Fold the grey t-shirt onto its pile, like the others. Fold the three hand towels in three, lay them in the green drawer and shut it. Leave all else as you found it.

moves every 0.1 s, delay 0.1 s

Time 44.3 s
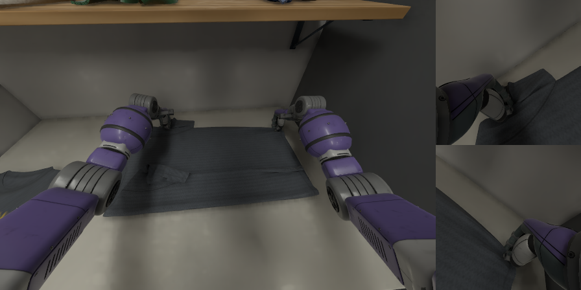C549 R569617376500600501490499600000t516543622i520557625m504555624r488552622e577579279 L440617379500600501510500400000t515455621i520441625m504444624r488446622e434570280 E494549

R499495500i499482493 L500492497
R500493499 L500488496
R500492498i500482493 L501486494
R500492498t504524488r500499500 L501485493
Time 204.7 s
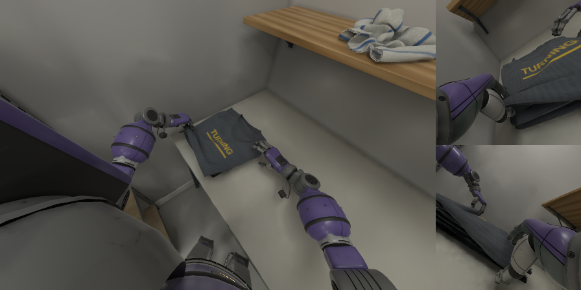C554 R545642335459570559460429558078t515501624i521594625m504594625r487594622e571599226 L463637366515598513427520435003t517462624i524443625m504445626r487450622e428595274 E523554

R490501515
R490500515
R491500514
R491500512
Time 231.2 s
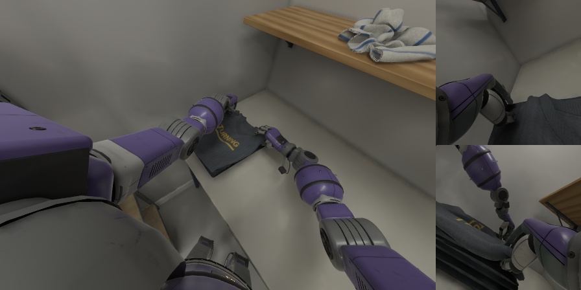C554 R549635355459570559460429558025t514526625i521566625m504565625r487565622e570590249 L520635405512596527462530413018t515470624i521437625m504437625r487437622e474575307 E523554

R499497501t501495500i500507500m500508500r500508500 L501499503t500506500i500493500m500494500r500493500
R499497501t501500500i500502500m500502500r500501500 L501498502t500502500i500498500m500498500r500498500
Rt500495500i500506500m500506500r500506500 L500499501t500506500i500494500m500494500r500494500
Rt500495500i500506500m500505500r500505500 Li500496500
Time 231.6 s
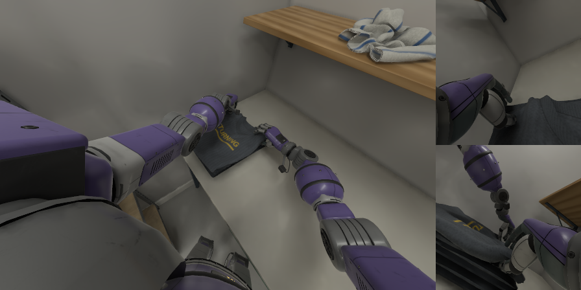C554 R549634356460570559460429558033t515523625i521571625m504571625r487571622e570590249 L521635406512596527462529412027t515474624i521432625m504432625r487431622e476572308 E523554

R501499498 L500497501501500499500
R503499495i500503500 L500495500502500499500
R506500491 L499492499502500499500
R508500488 L499490498502500499500
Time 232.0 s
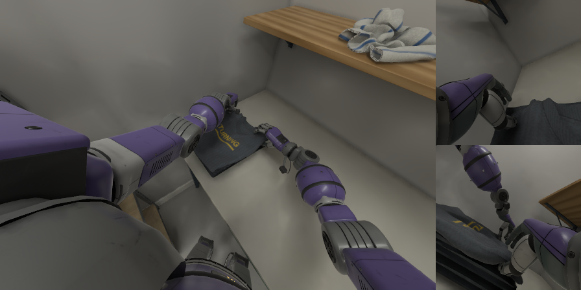C554 R549634355459570559460429558044t515518625i521576626m504576625r487576622e570591248 L521634406512595529462531413035t515478624i521428625m504428625r487427622e475573308 E523554

R510500486 L499488498502500499500
R511500485 L499488497502500499500
R510498484 L499487495502500499500
R509495483 L499485493502500499500
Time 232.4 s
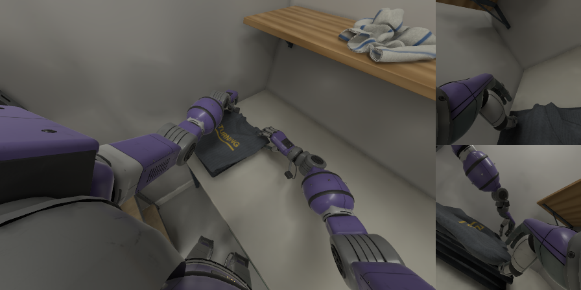C554 R553634349460570559460429558044t515518625i521577626m504576625r487576622e574592242 L521629405514594531462534414035t515478624i521428625m504428625r487427622e472578304 E523554

R508492482 L499484490502500499500
R509489480 L499483487502500499500e487514488
R509487479 L500483485502500499500e483513490
R510486478500501500500t500498500i500501500m500502500r500502500 L500483484502500499500t500503500i500498500m500498500r500498500e481511492
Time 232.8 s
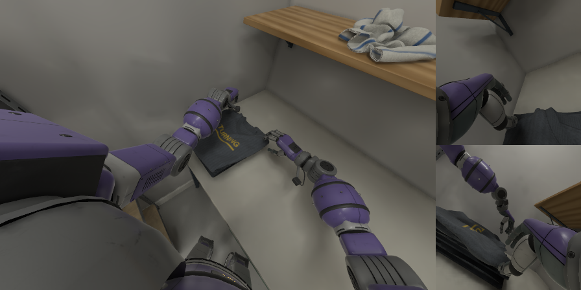C554 R557630341460570559460429558044t515518625i521577626m504576625r487576622e579594232 L520622401515593534463537415035t515478624i521428625m504428625r487427622e468584300 E523554

R510487477498504500500 L500485483501502500500e483509493
R510486477496508499500 L500485482499504500500i500498500m500498500r500498500
R510485476495511499500t500497500i500502500m500502500r500502500e521491463 L501486480498505501500t500503500i500497500m500497500r500497500
R511484476495512499500t500498500e526484465 L500486479498504501500
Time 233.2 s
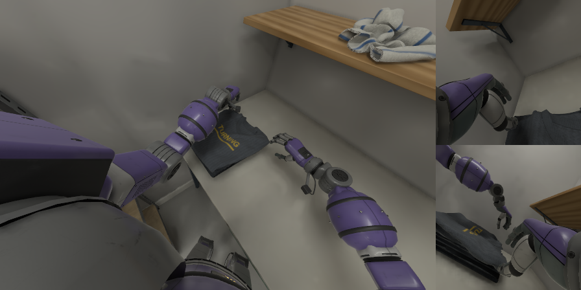C554 R561624332465573559464432563047t515516625i521577626m504578625r487578622e587592219 L520615394516593534460538416040t515481624i521426625m504426625r487425622e461588296 E523554

R511484476496511499500t500497500i500504500m500503500r500503500e534474471 L500486479498504501500t500504500i500496500m500496500r500496500
R510484477496510499500t500499500i500501500m500501500r500501500e546457483 L500487479498504501500t501501500i500499500m500499500r500499500
R505486482497507499500t500496500i500504500m500503500r500504500e549446499 L500490482499504501500t501504500i500496500m500496500r500496500
R507488485498506500500t500497500r500503500e542445508 L500493485499503500500
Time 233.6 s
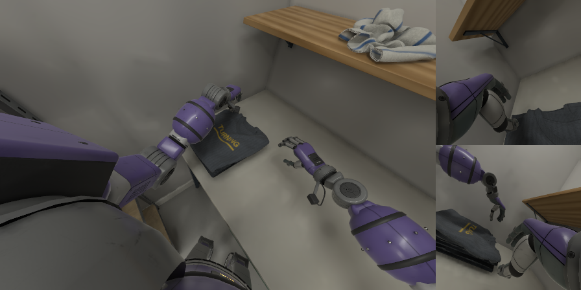C554 R566618322476577559473437573052t515514625i521580626m504580625r487581622e601581208 L520610385517593531455536418046t515484624i521423625m504423625r487422622e456590294 E523554

R508492487497506500500e528458506 L500495488499502500500m500497500
R507493487497506500500e517470500 L500494489499502500500t500502500
R506493486497505499500t500498500i500502500m500502500r500502500e512477497 L500494487499502501500t500503500i500498500m500498500r500497500
R510487480497507499500 L500490480499503501500i500497500m500498500
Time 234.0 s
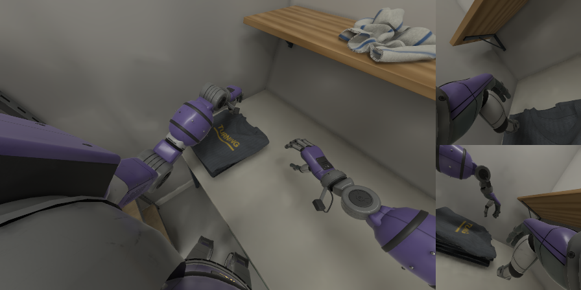C554 R569615316481579558480439577057t515511625i521583626m504582625r487583622e614563210 L520607379517594530452535419052t515487624i521420625m504419625r487419622e453592291 E523554

R513484474495510499500t500497500i500503500m500503500r500503500 L501489473498504501500t500503500m500497500r500497500
R515480470494512499500 L501486468498504501500t500503500i500497500m500497500r500497500
R515479469494512498500t500497500i500503500m500504500r500503500 L500487466498504501500m500497500
R515479469495511498500 L500488465498504501500t500504500i500496500m500496500r500496500
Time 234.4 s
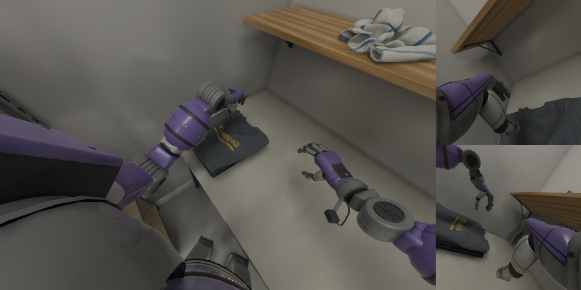C554 R575608305491583555490445583063t515508625i521586626m504585625r487586622e619551203 L521602368517595527448532421059t515490624i521416625m504416625r487415622e450594288 E523554

R516479469495511498500t500496500i500503500m500504500r500503500 L500488464498505501500t500502500i500498500m500498500r500498500
R518478467495511499500m500502500 L501488462498505501500t500504500i500496500m500496500r500496500
R516479469495510499500 L501490464498504501500t500503500
R510486481497506499500 L501494477
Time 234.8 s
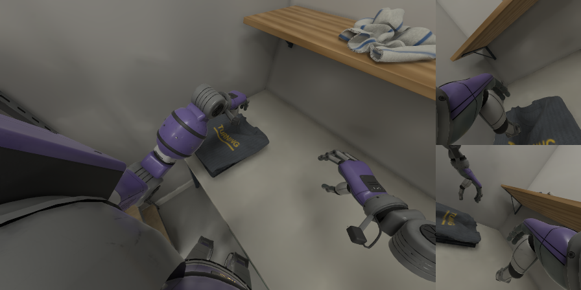C554 R582599292501587549503451587070t515505625i521589626m504589625r487589622e620539192 L521597353518595524442530424066t515494624i521413625m504412625r487412622e447596284 E523554

R504495493
hold
hold
hold
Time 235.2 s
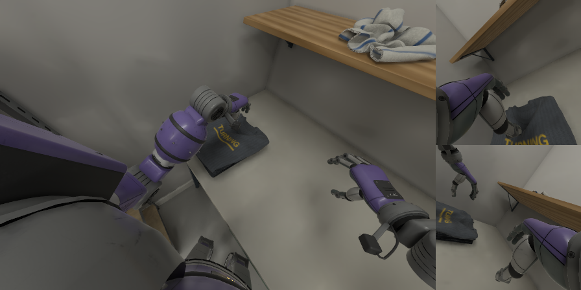C554 R584597288503588548506452588070t515504625i521589626m504589625r487589622e619534187 L521597349518596523441529424069t515495624i521411625m504411625r487410622e446597282 E523554

hold
L500499500
L500499500
hold
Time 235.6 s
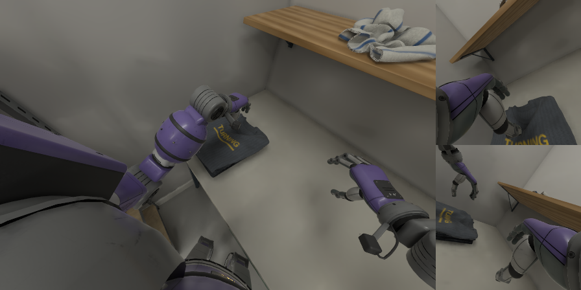C554 R584597289503588548505452588070t515504625i521589626m504589625r487589622e619534187 L521596349518596523441529424069t515495624i521411625m504411625r487410622e446596282 E523554

hold
E498498
E482490
E453475
E417456
E386439
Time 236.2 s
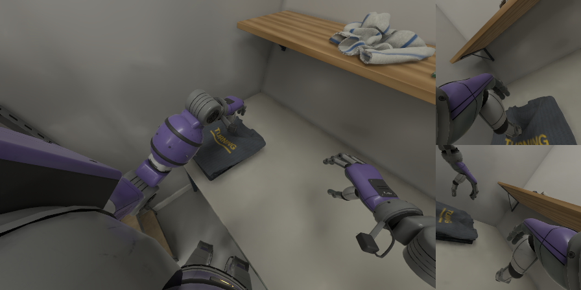C552 R580597293500588548500452588070t515504625i521589626m504589625r487589622e621535194 L514597349516596524446529421069t515495624i521411625m504411625r487410622e443597278 E519553

E365428
E356424
E362427
E383438
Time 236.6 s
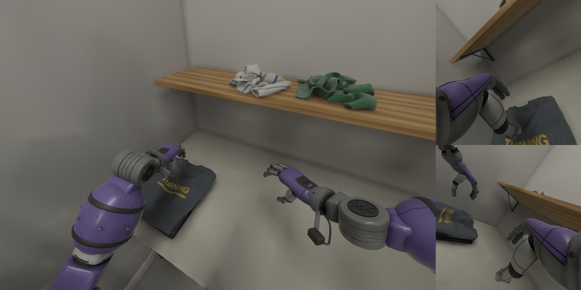C537 R539604320477588542458452577070t515504625i521589626m504589625r487589622e623541253 L454603338503596529490529405069t515495624i521411625m504411625r487410622e426603242 E491537

E417456
hold
hold
hold
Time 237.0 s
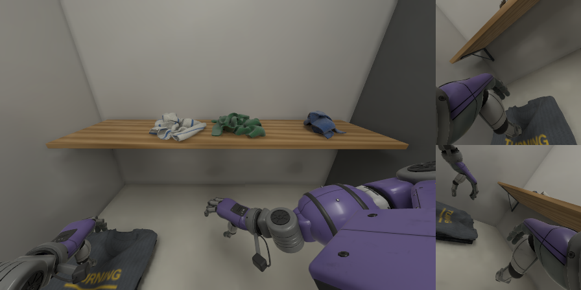C525 R498609327462588529431452554070t515504625i521589626m504589625r487589622e601547299 L413609308491596528530529409069t515495624i521411625m504411625r487410622e425609209 E467525

hold
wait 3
B499499497
B499496488
B499491474
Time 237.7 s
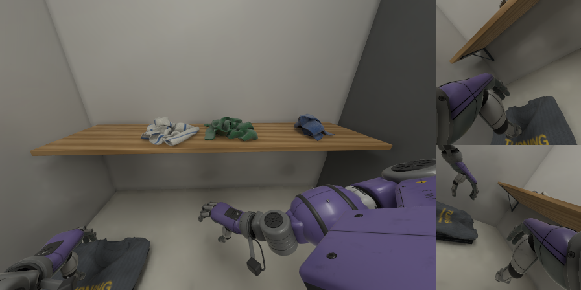C524 R495610326462588528429452552070t515504625i521589626m504589625r487589622e600547301 L411609306490596528532529410069t515495624i521411625m504411625r487410622e426609207 E466524

B499487459
B498483445
B497480435
B496477427
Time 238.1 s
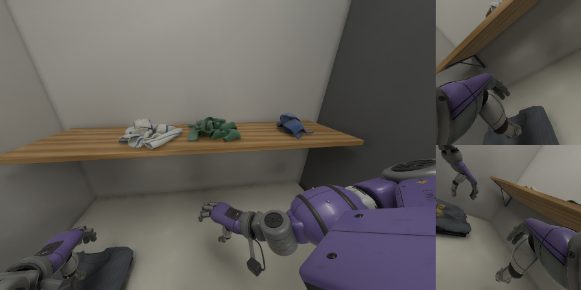C524 R495610326462588528429452552070t515504625i521589626m504589625r487589622e600547301 L411609306490596528532529410069t515495624i521411625m504411625r487410622e426609207 E466524

B496475423
B496475421
B496476423
B496478430
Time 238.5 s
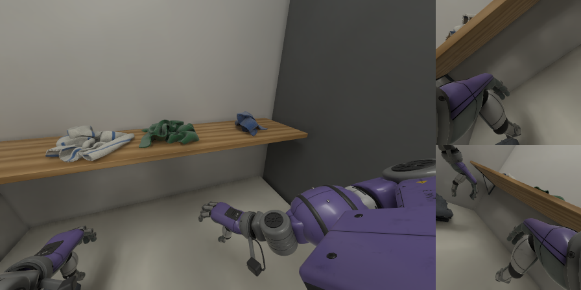C524 R495609326462588528429452552070t515504625i521589626m504589625r487589622e599547301 L411609306490596527532529410069t515495624i521411625m504411625r487410622e426609207 E466524

B497480437
B498483446
B498487459
B499492474
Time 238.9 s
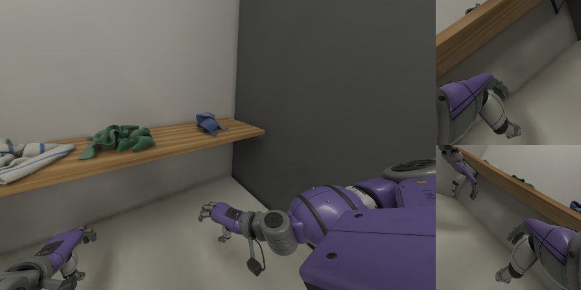C524 R495609326461588528429452552070t515504625i521589626m504589625r487589622e599547301 L410609306490596527532529410069t515495624i521411625m504411625r487410622e425609207 E466524

hold
L499500499
hold
hold
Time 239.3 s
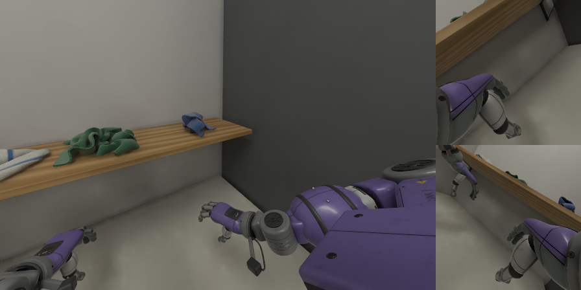C524 R495609326461588528429452552070t515504625i521589626m504589625r487589622e599547301 L411609306490596527532529410069t515495624i521411625m504411625r487410622e426609207 E466524

hold
R500503510499500499500 L500485494505499502500
R498505519499501498500 L498470488509499504500r500501500
R497506523499501498500 L497463486512499505500
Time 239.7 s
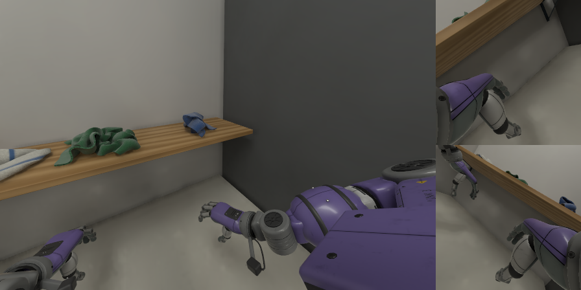C524 R495610328462588528429453552070t515504625i521589626m504589625r487589622e599547301 L411607305489595530532532411069t515495624i521411625m504411625r487410622e426610206 E466524

R497507522498501498500 L497464487512499504500t500499500i500501500m500501500
R498507522498501498500 L498464488512498504500
R498507520498502498500 L497464488511498504500t500498500
R498507518499502498500 L496465489512498505500t500499500
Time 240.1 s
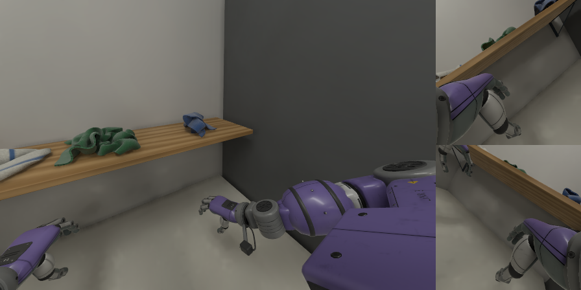C524 R494613337465590526428456554070t515504625i521589626m504589625r487589622e597549304 L409592301483588545531548418068t515495624i521412625m504411625r487411622e425610202 E466524

R498507518499501498500 L496465490512499505500t500498500i500501500r500501500
R499506516499501498500 L495467492512499505500t500499500m500501500
R499506515498501498500 L495467493511499504500
R499507513498501498500 L494466494508498503500m500501500
